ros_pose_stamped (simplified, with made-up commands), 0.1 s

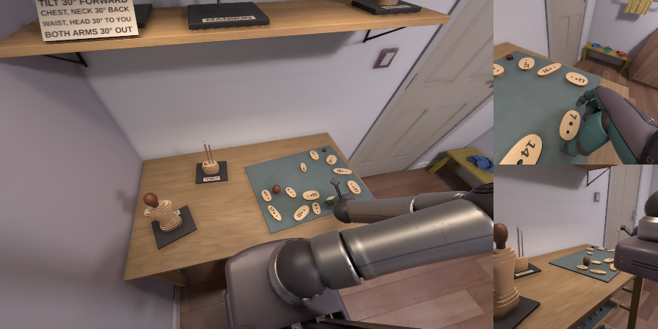R 318 -348 40, 45 5 -89, 11 -99 0, 49, tips 16 3 124, 15 91 126, 6 44 74, -10 40 66, -21 39 59. Base. Camera 14 136 805, 61 -13 -78, -21 -98 0
pose: {position: {x: 0.3182, y: -0.3480, z: 0.0398}, orientation: {x: -0.971, y: -0.051, z: -0.233, w: 0.014}}
gripper: {position: 0.0493}
thumb: {thumb_x: 0.0155, thumb_y: 0.0028, thumb_z: 0.1242}
index: {index_x: 0.0153, index_y: 0.0907, index_z: 0.1257}
middle: {middle_x: 0.0064, middle_y: 0.0435, middle_z: 0.0739}
ring: {ring_x: -0.0098, ring_y: 0.0401, ring_z: 0.0660}
little: {little_x: -0.0212, little_y: 0.0388, little_z: 0.0594}
base: {forward: 0.0000, left: 0.0000, turn_left: 0.000}

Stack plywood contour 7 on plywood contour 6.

pose: {position: {x: 0.3218, y: -0.3474, z: 0.0253}, orientation: {x: -0.971, y: -0.051, z: -0.233, w: 0.013}}
gripper: {position: 0.0354}
thumb: {thumb_x: 0.0155, thumb_y: 0.0148, thumb_z: 0.1242}
index: {index_x: 0.0153, index_y: 0.0797, index_z: 0.1257}
middle: {middle_x: 0.0064, middle_y: 0.0431, middle_z: 0.0735}
ring: {ring_x: -0.0098, ring_y: 0.0401, ring_z: 0.0661}
little: {little_x: -0.0210, little_y: 0.0388, little_z: 0.0595}
base: {forward: -0.0001, left: -0.0001, turn_left: 0.000}
